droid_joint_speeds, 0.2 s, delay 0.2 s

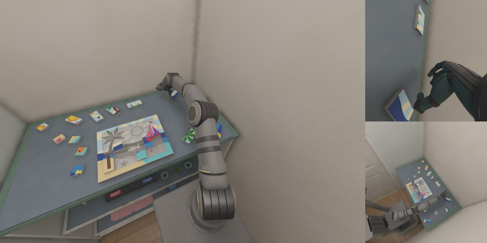R joints 22 55 28 52 -12 30 -63, 732 -77 61, 39 -40 -83, 72 70 0, 30, tips 12 10 91, 13 68 91, 5 36 62. Torso joints 473. Base. Camera 12 124 584, 61 -28 -74, -41 -91 0

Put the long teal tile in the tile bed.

[0.00, 0.00, 0.00, 0.00, 0.00, 0.00, 0.00, 0.63, 0.000, 0.000, 0.000, 0.000, 0.000, 0.000, 0.000, 0.000, 0.000, 0.000, 0.001, -0.095, 0.01]
